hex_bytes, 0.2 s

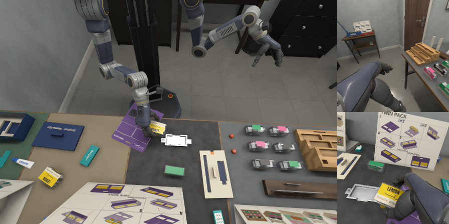R -54 682 300, 43 90 -9, -28 3 -96, 56, tips 15 10 124, 24 82 125, 6 82 125, -10 42 56, -22 41 51. L 490 551 587, 4 85 -52, -100 8 5, 96, tips 15 12 123, 21 -106 124, 4 -106 125, -13 -107 122, -28 -104 102. Base. Camera 1570, 1 87 49, 100 -1 0

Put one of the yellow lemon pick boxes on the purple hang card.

5B18C579D7957F48E6920800800800800800800800800800800800800800800800800800800800800800000800800800800800800800800800800800800800800800800800800
